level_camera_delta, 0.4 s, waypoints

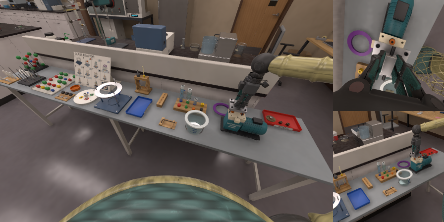R 425 466 518, 0 100 0, -33 0 -94, 28. Base. Head 0 46. Camera 691, 0 72 70, 100 0 0

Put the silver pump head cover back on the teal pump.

R503501499499500501487 B500500500
